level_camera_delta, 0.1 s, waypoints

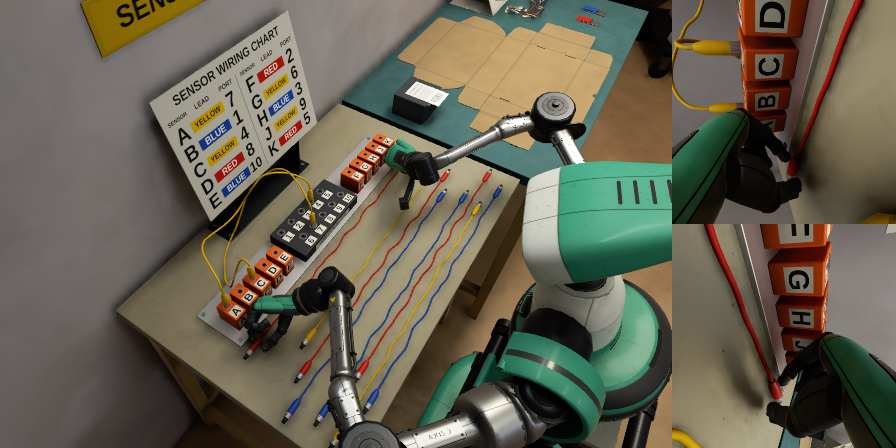R 212 935 977, 40 69 61, -84 -1 55, 10, tips 15 29 125, 15 65 126, 7 43 74, -10 41 66, -22 39 60. L -147 935 433, -41 68 -60, 84 1 -55, 10, tips 15 -29 125, 15 -64 125, 7 -44 74, -10 -40 66, -21 -39 59. Base. Camera 1805, 1 78 63, 100 -2 0

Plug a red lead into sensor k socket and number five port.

R502507499500501500499t501500500i500500500m500500500r500500500l501500499 L501508499500500500499t500500500i500500500m500500500r500500500l501500499 B500500500
